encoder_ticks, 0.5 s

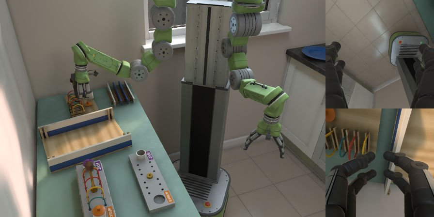R joints 60 1 36 86 122 151 4, 319 -572 164, 14 -8 -99, 57 82 1, 12, tips 18 -14 147, 18 14 146, -18 14 146, -18 -14 146. L joints 32 -32 70 72 56 -142 114, 370 378 127, 0 0 -100, 0 -100 0, 126, tips 18 74 147, 18 -74 147, -18 -74 147, -18 74 147. Torso joints 835. Base. Camera 1428 335 974, -78 -31 -55, -36 93 -1
2733,2054,2455,3028,3436,3771,2091,12,18,-14,147,18,14,146,-18,14,146,-18,-14,146,2412,1683,2842,2872,2682,428,3342,126,18,74,147,18,-74,147,-18,-74,147,-18,74,147,835,0,0,2048

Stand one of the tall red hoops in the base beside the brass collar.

2878,2212,2388,2895,3488,3705,2071,13,18,-14,147,18,14,147,-18,14,146,-18,-15,147,2411,1683,2842,2871,2681,429,3342,126,18,74,147,18,-74,147,-18,-74,147,-18,74,147,835,0,0,2048
